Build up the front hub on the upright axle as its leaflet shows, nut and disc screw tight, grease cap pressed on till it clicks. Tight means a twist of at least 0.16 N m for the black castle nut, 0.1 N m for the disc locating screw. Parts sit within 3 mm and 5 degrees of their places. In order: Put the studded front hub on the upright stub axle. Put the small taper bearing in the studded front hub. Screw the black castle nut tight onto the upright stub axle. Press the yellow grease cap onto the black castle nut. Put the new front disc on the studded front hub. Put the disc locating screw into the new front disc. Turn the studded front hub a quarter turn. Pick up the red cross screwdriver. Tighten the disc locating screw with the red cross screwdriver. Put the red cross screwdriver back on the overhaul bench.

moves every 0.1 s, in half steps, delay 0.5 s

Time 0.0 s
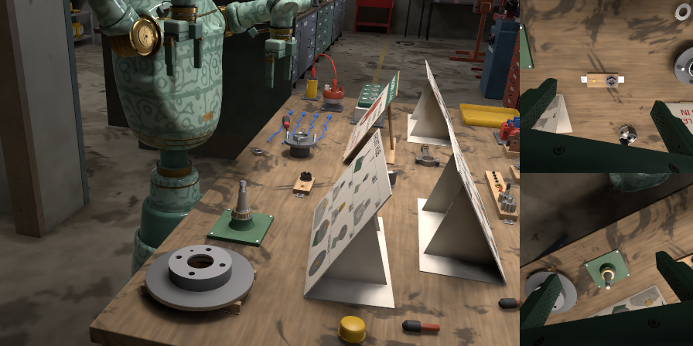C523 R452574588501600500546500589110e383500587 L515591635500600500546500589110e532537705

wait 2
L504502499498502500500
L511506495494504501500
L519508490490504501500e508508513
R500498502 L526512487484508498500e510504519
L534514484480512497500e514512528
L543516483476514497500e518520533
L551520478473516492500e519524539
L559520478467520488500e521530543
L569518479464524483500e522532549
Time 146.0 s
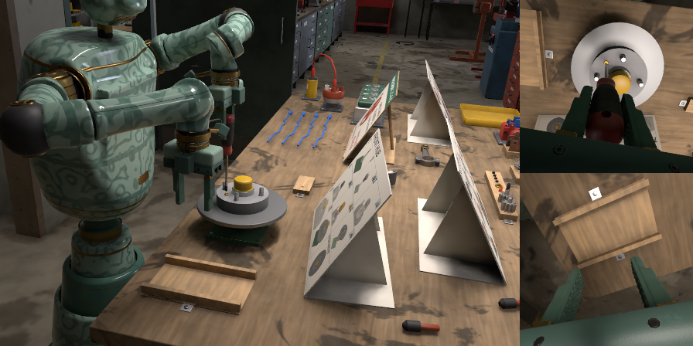C523 R469622487500600500592500460056e406572454 L481605549503600500528500596033e483548622

L502500498498388498500
L502498500498388498500
L504498503500386500500
L504498503500388500500
L504500503500388498500e508518503
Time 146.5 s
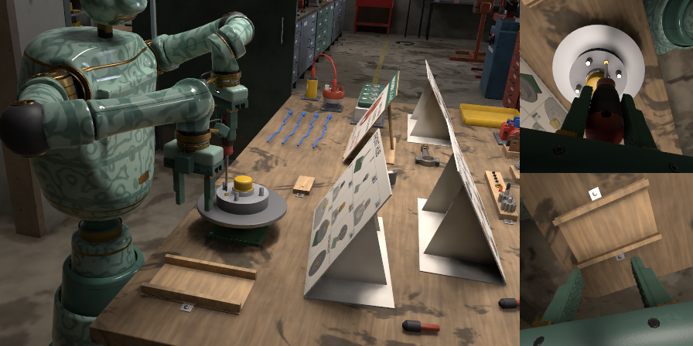C523 R469622487500600500592500460056e406572454 L482605548501600503430499571033e483551619

L502500502500388498500
L501500504500386500500
L501498504500386500500
L499498504502386500500
L497498504502388500500
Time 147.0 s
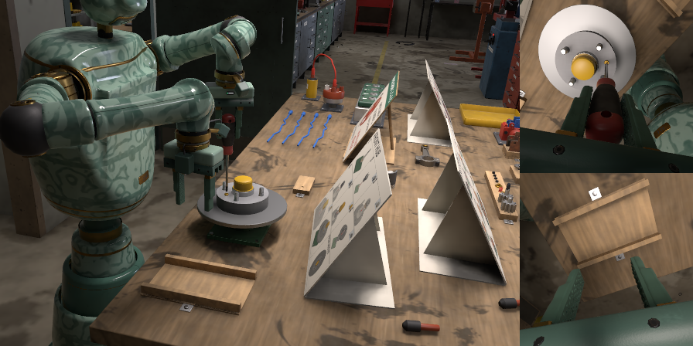C523 R469622487500600500592500460056e406572454 L483605548499600503404500473033e484553619

L497500506500388498500e509524507
L497500506500388498500
L497500506500386500500
L496500503500386500500
L496498503500396500500
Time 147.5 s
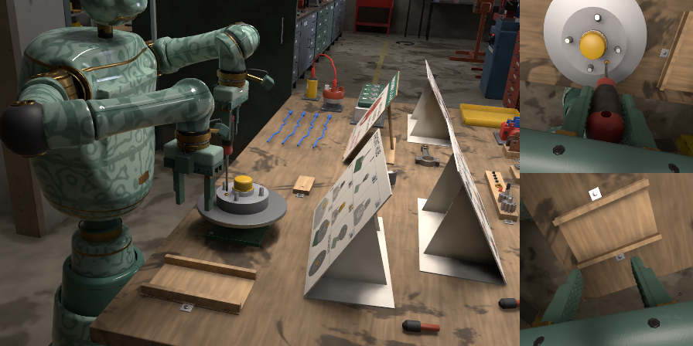C523 R469622487500600500592500460056e406572454 L484605549497600501478500403033e486558620

L496498501500436500500
L498500502502476500500
hold
L500498500
hold
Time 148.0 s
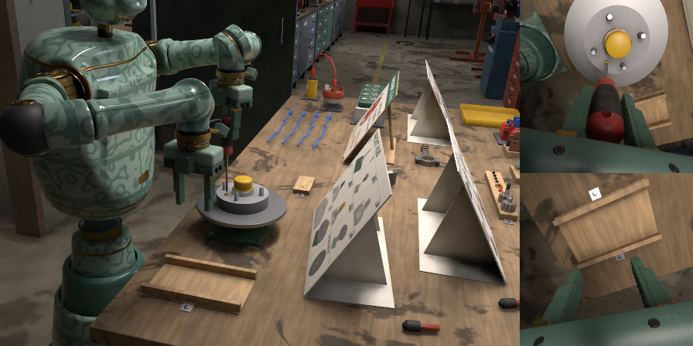C523 R469622487500600500592500460056e406572454 L483605550498600497574500433033e488564622

L498500500
L498502498
L500508498
L500512500498502500500
L500510500498512500500
L500504500500526500500
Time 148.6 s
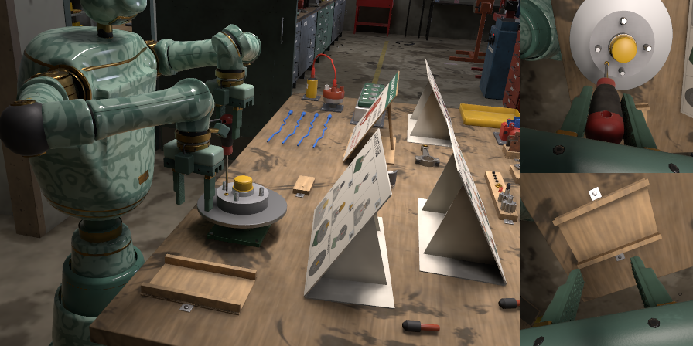C523 R469622487500600500592500460056e406572454 L483605550499600498586500448033e488565622

L500502500500538500500
L500502500500550500500
L502502498500574500500
L502502498500598500500
L503502496500610500500e495486495
